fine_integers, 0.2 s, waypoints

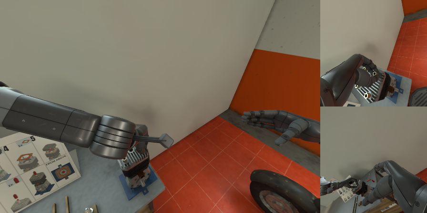R 278 -353 371, 1 98 -17, 100 -2 -6, 96, tips 15 -12 123, 21 106 124, 4 106 125, -13 107 122, -28 104 102. L 337 11 256, 0 1 -100, -97 25 0, 4, tips 17 -37 124, 24 -58 125, 6 -56 124, -11 -43 56, -22 -42 51. Base. Camera 75 -15 639, 79 -12 -61, -15 -99 0
27829,-35284,37077,-13739,-12834,-10823,9600,1498,-1208,12305,2110,10566,12423,400,10634,12532,-1255,10694,12156,-2815,10437,10222,33698,1079,25638,-19269,24747,44,414,1650,-3748,12398,2386,-5759,12502,603,-5564,12439,-1054,-4260,5613,-2190,-4181,5126,0,0,0

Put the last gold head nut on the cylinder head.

27869,-35294,37072,-13741,-12832,-10820,9600,1492,-1200,12307,2113,10562,12425,393,10631,12533,-1256,10666,12164,-2816,10434,10224,33759,1087,25396,-13203,28436,31,0,1632,-4792,12060,2290,-5378,12319,540,-5097,12240,-1029,-4250,5612,-2116,-4091,5206,6,-8,-1
